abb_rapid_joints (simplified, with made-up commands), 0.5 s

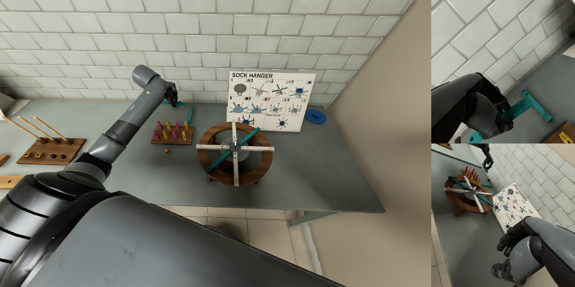R joints 62 129 -60 117 146 -62 -54, 422 -417 1157, 1 0 -100, 62 79 0, 23, tips 17 27 124, 25 66 125, 6 67 125, -13 40 67. L joints 13 47 -3 101 32 -71 27, 612 436 970, 6 1 -100, -97 -22 -6, 11, tips 17 -31 124, 25 -59 125, 6 -59 125, -13 -42 57. Torso joints 701. Base. Camera 118 25 1445, 55 20 -81, 35 -94 0
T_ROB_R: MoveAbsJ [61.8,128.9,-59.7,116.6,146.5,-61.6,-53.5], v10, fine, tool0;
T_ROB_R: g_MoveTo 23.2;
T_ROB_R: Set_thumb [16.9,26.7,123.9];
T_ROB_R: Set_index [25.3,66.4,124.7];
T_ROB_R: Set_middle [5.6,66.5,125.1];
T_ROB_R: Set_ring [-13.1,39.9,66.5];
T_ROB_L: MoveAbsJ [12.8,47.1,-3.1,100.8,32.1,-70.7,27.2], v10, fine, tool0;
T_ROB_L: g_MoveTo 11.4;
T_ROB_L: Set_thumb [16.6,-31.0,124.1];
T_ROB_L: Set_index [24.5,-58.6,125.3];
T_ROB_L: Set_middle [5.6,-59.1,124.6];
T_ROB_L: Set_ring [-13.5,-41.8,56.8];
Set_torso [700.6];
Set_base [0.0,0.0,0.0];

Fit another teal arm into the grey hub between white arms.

T_ROB_R: MoveAbsJ [61.8,128.9,-59.7,116.6,146.5,-61.5,-53.6], v10, fine, tool0;
T_ROB_R: g_MoveTo 23.5;
T_ROB_R: Set_thumb [17.0,26.5,123.9];
T_ROB_R: Set_index [25.2,66.5,124.7];
T_ROB_R: Set_ring [-13.2,39.8,66.6];
T_ROB_L: MoveAbsJ [11.0,45.4,-7.4,123.4,32.1,-83.2,31.9], v400, fine, tool0;
T_ROB_L: g_MoveTo 0.0;
T_ROB_L: Set_thumb [18.3,-42.6,120.9];
T_ROB_L: Set_index [23.5,-51.4,123.1];
T_ROB_L: Set_middle [5.6,-54.2,122.6];
T_ROB_L: Set_ring [-13.3,-41.3,57.1];
